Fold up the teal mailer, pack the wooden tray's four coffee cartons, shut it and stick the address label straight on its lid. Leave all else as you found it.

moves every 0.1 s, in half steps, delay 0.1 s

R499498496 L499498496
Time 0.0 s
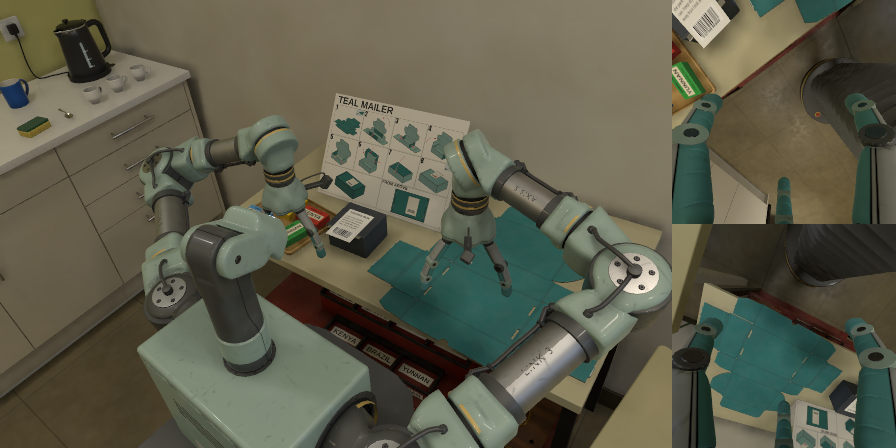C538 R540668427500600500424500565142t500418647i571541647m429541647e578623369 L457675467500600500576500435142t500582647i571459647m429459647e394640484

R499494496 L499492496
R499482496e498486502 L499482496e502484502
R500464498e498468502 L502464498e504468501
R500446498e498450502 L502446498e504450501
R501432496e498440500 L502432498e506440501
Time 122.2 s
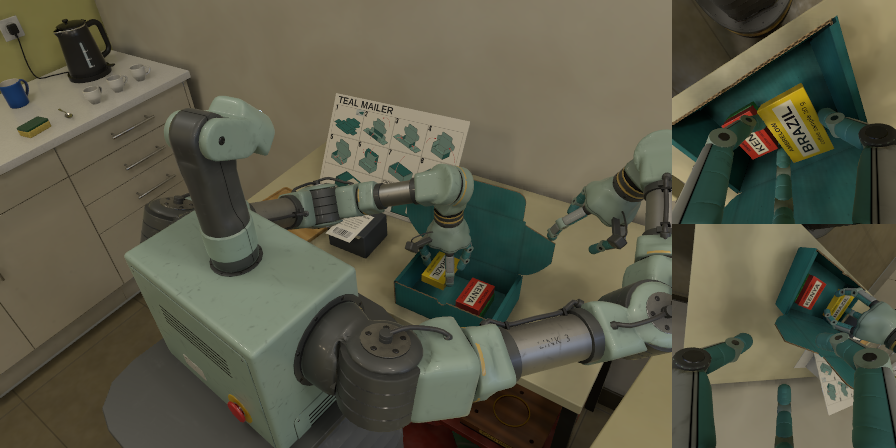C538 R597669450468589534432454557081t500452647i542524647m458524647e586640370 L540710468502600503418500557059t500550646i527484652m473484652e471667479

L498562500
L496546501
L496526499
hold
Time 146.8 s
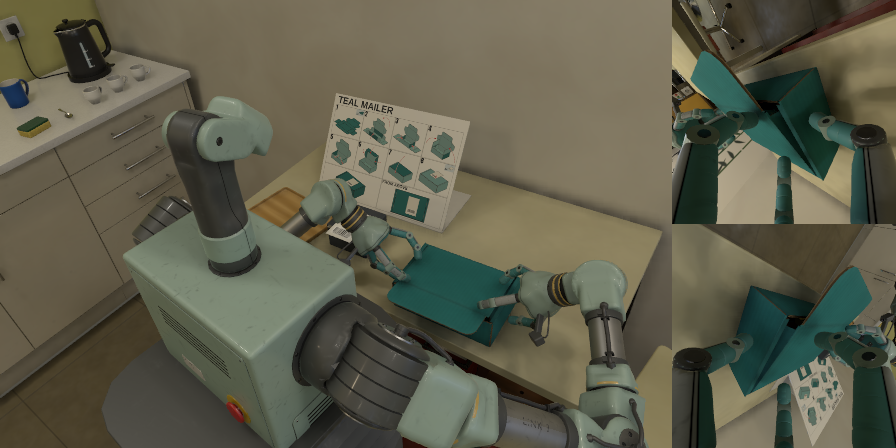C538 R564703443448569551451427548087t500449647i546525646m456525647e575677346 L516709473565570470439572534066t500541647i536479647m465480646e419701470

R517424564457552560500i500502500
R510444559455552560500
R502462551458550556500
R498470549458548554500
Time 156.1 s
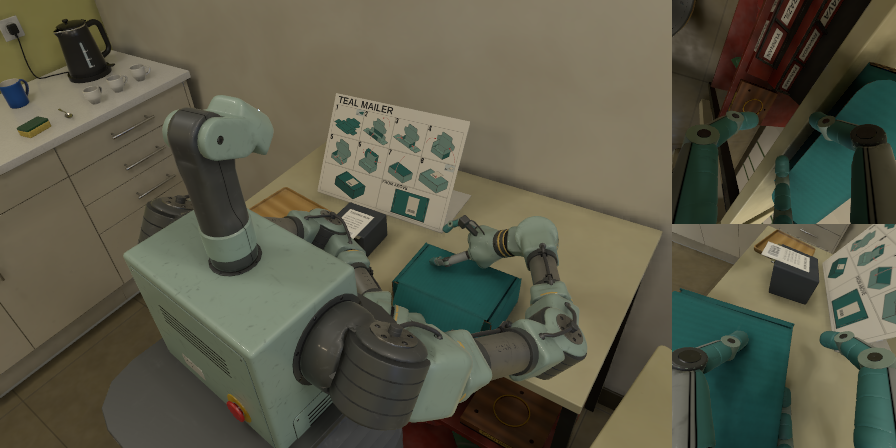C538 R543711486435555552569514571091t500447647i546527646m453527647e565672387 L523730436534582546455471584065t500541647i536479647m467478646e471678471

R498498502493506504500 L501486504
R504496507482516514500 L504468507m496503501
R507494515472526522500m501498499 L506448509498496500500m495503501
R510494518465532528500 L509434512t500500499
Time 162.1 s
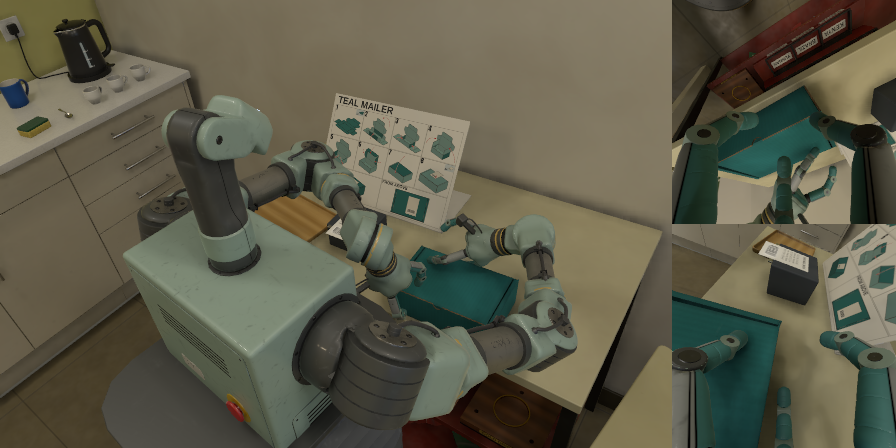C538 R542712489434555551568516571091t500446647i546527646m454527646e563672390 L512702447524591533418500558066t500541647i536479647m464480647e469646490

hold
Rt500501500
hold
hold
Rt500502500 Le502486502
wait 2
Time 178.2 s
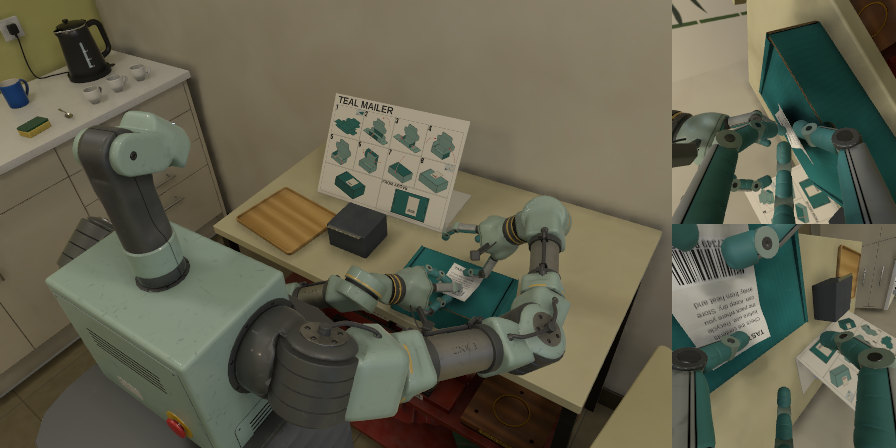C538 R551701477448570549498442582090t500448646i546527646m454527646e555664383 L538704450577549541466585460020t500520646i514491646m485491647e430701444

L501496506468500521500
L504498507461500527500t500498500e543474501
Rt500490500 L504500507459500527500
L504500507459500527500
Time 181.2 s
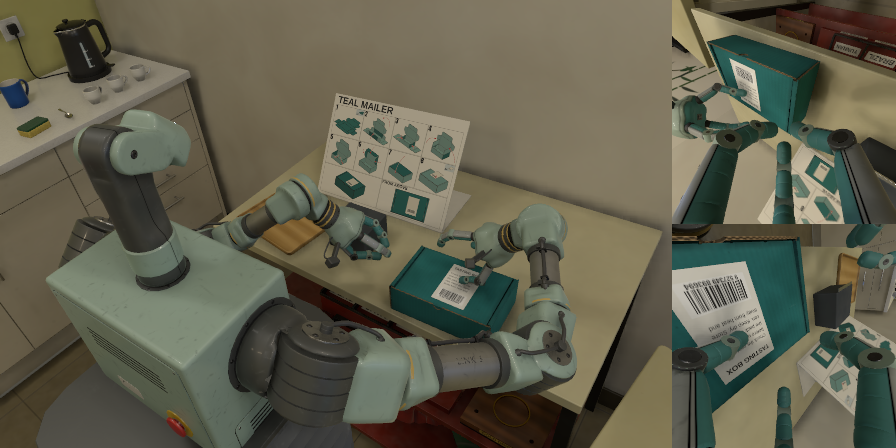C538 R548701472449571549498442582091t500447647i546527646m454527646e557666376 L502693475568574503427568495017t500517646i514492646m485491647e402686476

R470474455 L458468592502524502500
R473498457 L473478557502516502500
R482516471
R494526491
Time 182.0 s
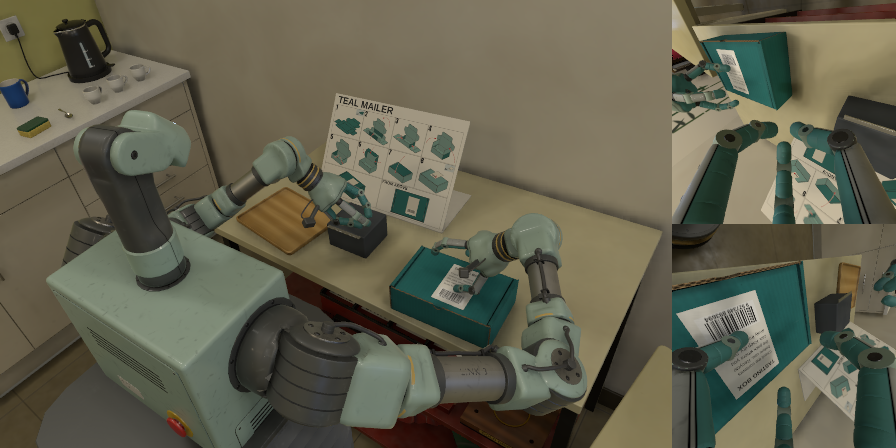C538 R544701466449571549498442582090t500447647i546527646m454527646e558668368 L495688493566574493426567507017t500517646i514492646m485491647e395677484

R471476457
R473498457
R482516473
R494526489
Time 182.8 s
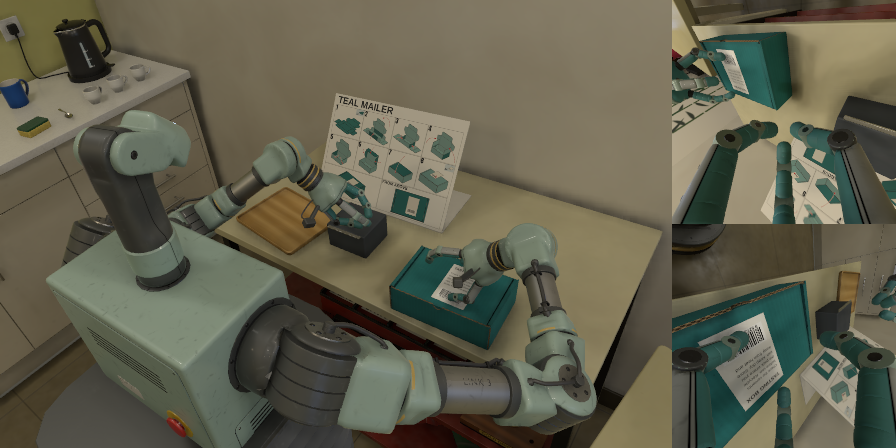C538 R540702460449571549498442581090t500448646i546527646m454527646e559669362 L495688493566574493426567507017t500517646i514492646m485491647e395677484

hold
Rt500497500
Rt500496500
hold
Rt500495501
L500500500
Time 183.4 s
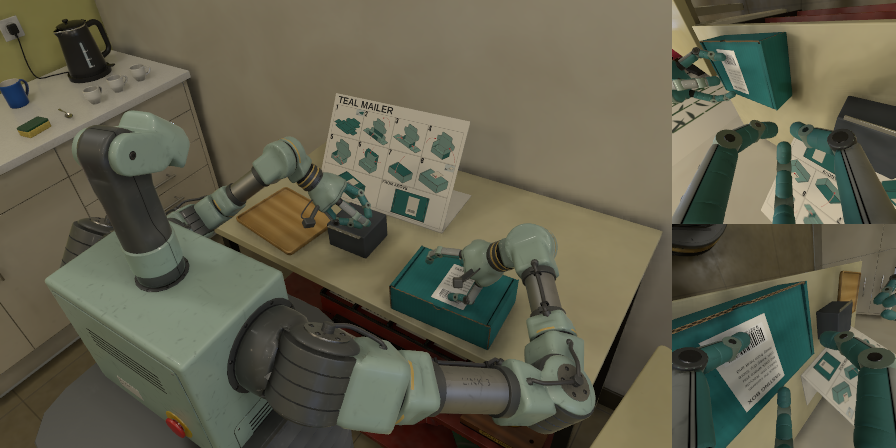C538 R540702460449571548498443582089t500449646i546527646m454527646e559669362 L495688493566574493426567507017t500517646i514492646m485491647e395677484

Rt500495501
Rt500494500
L500498498
hold
Rt500493500
Rt500493501
R498488498 Lt500509500i508496500m493496500
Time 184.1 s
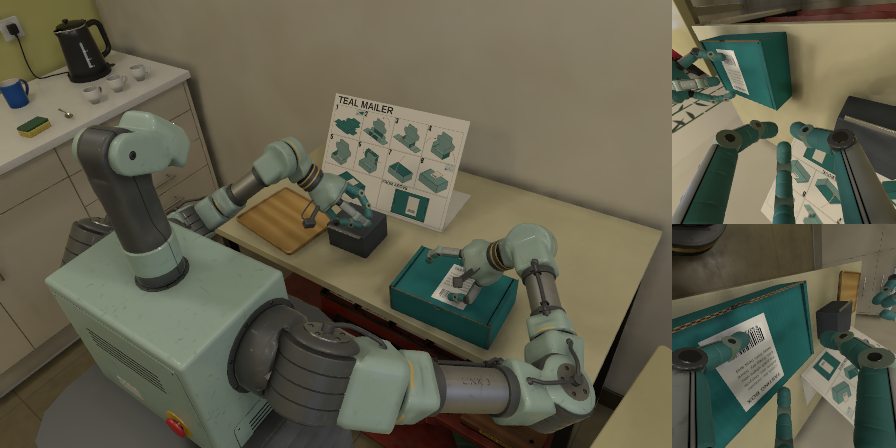C538 R540702460449571548498443582090t500448646i546527646m454527646e559669362 L495688493567574493426567507017t500517646i514492646m485491647e395677484

R498460498 Lt500517500i515492500m486492500
R507436493t500493500 Lt500519500i517490500m483490500
R525424485t500500499 Lt500513500
R556428466t500504499
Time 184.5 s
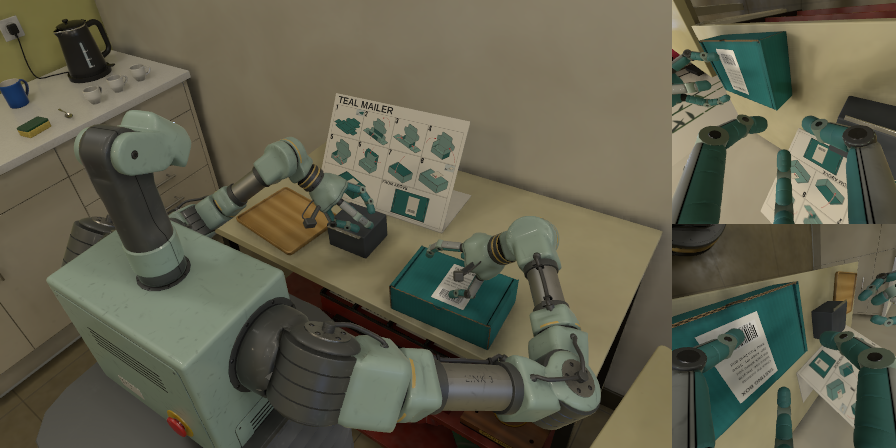C538 R541695460449571549498442582094t500442647i546527646m454527646e562665362 L495688493566574493426567507054t500536647i530483646m470483647e395677484

R591436448t500505500
R619442435
R636448425
R630454428
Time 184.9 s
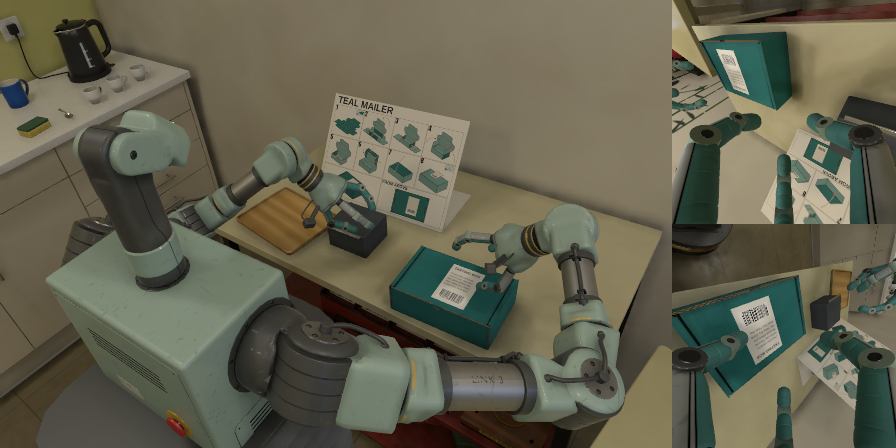C538 R555686452449571549498442582091t500447647i546527646m454527646e565659357 L495688493566574493426567508060t500538647i532481646m467481647e395677484

R615462435
R582472452
R545484472
hold
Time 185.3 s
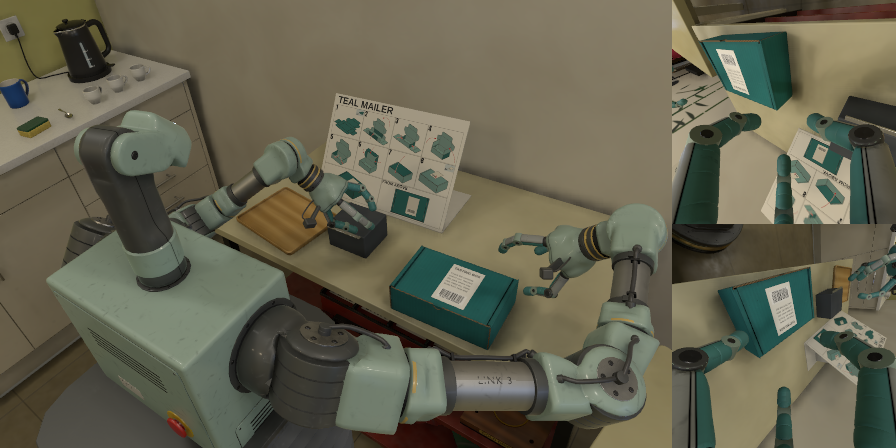C538 R574681442449570549498442581091t500447647i546527646m454527646e568651353 L495688493566574493426567507060t500538647i533481646m467481647e395677484

R500496498
hold
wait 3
R494498501 L496496499
hold
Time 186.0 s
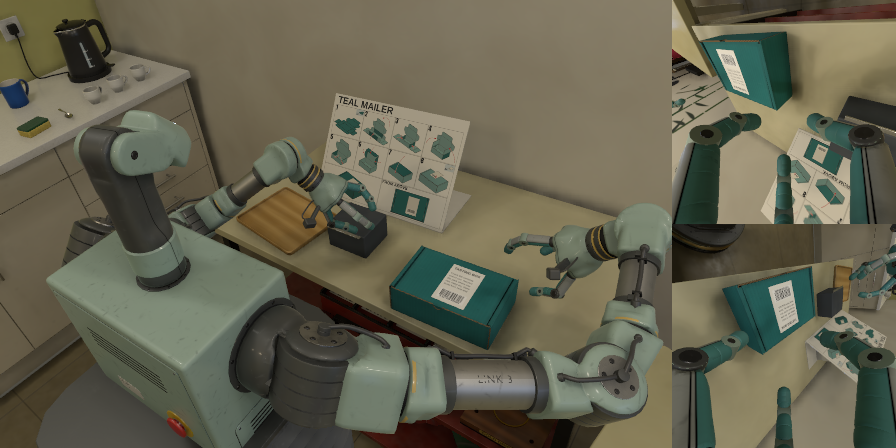C538 R575680441449571549498442582091t500447647i546527646m454527646e568650353 L495688493566574493426567507060t500538647i533481646m467481647e395677484

R494498501
hold
hold
hold
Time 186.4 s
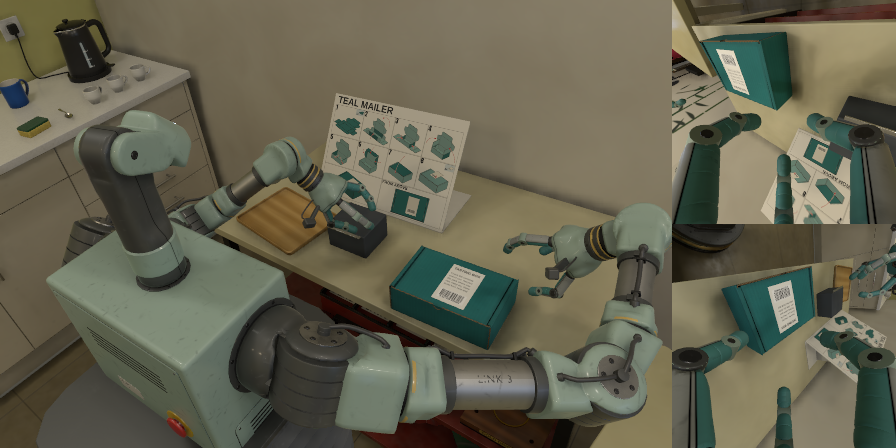C538 R575680441449571549498442582091t500447647i546527646m454527646e568650353 L495688493566574493426567507060t500538647i533481646m467481647e395677484

hold
hold
hold
hold
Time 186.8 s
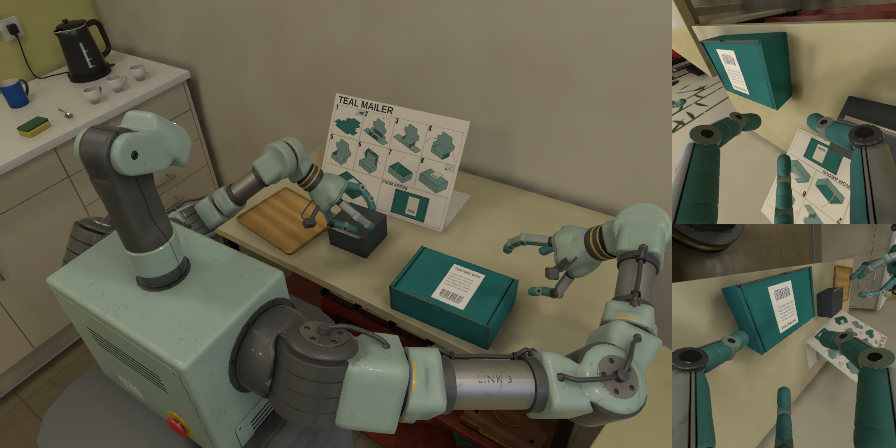C538 R575680441449571549498442582091t500447647i546527646m454527646e568651353 L495688493566574493426567507060t500538647i533481646m467481647e395677484

hold
hold
hold
hold
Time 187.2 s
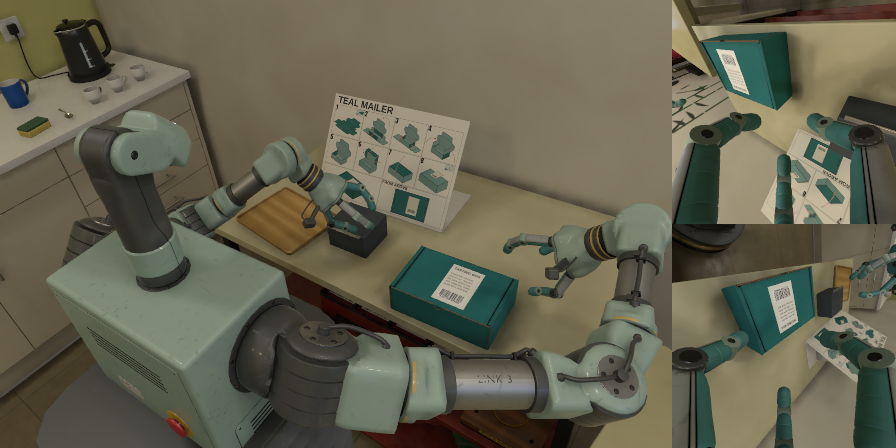C538 R575680441449571549498442582091t500447647i546527646m454527646e568651353 L495688493566574493426567507060t500538647i533481646m467481647e395677484

done
